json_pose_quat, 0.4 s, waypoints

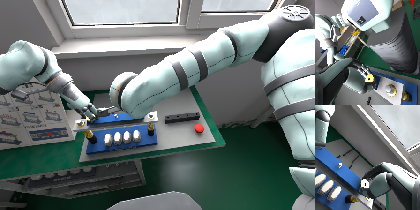R 421 4 205, -1 0 -100, 99 -10 -1, 18, tips 13 24 104, 21 53 105, 6 56 105. L 422 169 205, 0 0 -100, 51 86 0, 18, tips 14 -25 104, 19 -55 104, 5 -57 105. Base. Head -9 41. Camera 151 -11 550, 64 -12 -76, -16 -99 2
{"right": {"position": [0.421, 0.004, 0.205], "rotation": [0.004, -0.743, -0.669, 0.001], "gripper": 0.018, "thumb": [0.013, 0.024, 0.104], "index": [0.021, 0.053, 0.105], "middle": [0.006, 0.056, 0.105]}, "left": {"position": [0.422, 0.169, 0.205], "rotation": [0.000, 0.267, 0.964, 0.000], "gripper": 0.018, "thumb": [0.014, -0.025, 0.104], "index": [0.019, -0.055, 0.104], "middle": [0.005, -0.057, 0.105]}, "base": [0.000, 0.000, 0.000], "head": [-0.161, 0.715]}

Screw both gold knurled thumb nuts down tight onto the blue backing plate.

{"right": {"position": [0.421, 0.003, 0.206], "rotation": [-0.001, -0.772, -0.635, 0.001], "gripper": 0.003, "thumb": [0.014, 0.034, 0.101], "index": [0.019, 0.047, 0.103], "middle": [0.005, 0.049, 0.102]}, "left": {"position": [0.421, 0.168, 0.205], "rotation": [0.000, 0.313, 0.950, -0.001], "gripper": 0.004, "thumb": [0.012, -0.035, 0.101], "index": [0.019, -0.051, 0.103], "middle": [0.005, -0.050, 0.103]}}
